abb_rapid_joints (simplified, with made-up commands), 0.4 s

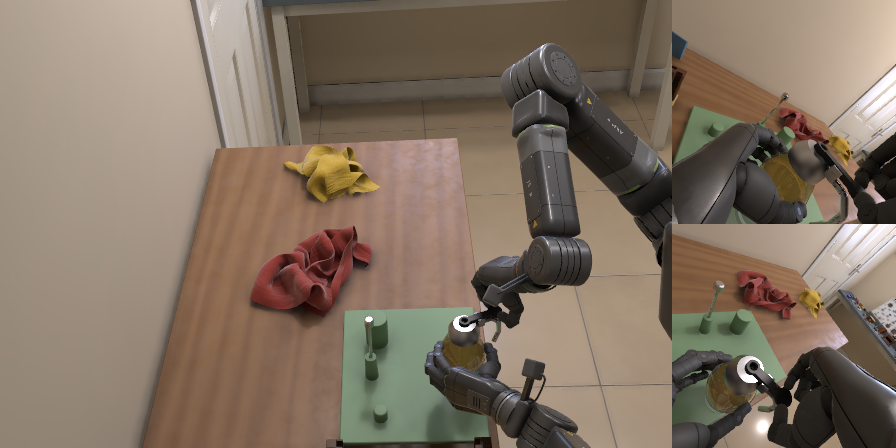R joints 148 21 -119 123 110 -96 152, 379 -146 158, 0 0 -100, 36 -93 0, 10, tips 18 29 106, 18 63 107, 6 43 74, -10 40 66, -21 39 59. L joints 111 24 -125 117 -37 -30 -145, 437 -126 106, -21 -95 -25, -98 21 1, 65, tips 16 -8 124, 21 -85 125, 4 -92 126, -12 -88 122, -27 -84 109. Torso joints 192. Camera 711 711 1164, -7 -75 -66, -98 16 -8
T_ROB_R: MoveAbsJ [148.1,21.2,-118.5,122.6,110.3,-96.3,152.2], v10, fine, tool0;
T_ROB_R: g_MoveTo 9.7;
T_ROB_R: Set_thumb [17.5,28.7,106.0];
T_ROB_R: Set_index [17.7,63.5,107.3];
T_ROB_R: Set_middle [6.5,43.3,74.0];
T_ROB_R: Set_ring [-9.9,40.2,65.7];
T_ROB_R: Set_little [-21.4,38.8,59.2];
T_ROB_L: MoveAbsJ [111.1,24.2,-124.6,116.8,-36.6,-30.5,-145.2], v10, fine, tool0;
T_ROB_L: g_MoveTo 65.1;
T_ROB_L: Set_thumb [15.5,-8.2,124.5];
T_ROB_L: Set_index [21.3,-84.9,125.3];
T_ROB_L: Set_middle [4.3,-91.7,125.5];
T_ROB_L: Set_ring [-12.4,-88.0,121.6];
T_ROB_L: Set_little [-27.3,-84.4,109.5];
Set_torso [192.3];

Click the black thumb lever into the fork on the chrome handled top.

T_ROB_R: MoveAbsJ [148.2,21.1,-118.4,122.5,110.4,-96.4,152.1], v10, fine, tool0;
T_ROB_R: g_MoveTo 0.0;
T_ROB_R: Set_thumb [18.4,40.2,101.8];
T_ROB_R: Set_index [19.7,51.5,102.2];
T_ROB_R: Set_middle [6.5,43.3,68.7];
T_ROB_R: Set_ring [-9.8,40.0,60.5];
T_ROB_R: Set_little [-19.9,39.9,54.0];
T_ROB_L: MoveAbsJ [111.1,24.2,-124.5,116.8,-36.6,-30.5,-145.1], v10, fine, tool0;
T_ROB_L: g_MoveTo 50.4;
T_ROB_L: Set_thumb [16.7,-43.3,117.6];
T_ROB_L: Set_index [20.4,-64.0,122.5];
T_ROB_L: Set_middle [4.6,-80.7,124.5];
T_ROB_L: Set_ring [-11.9,-83.1,121.6];
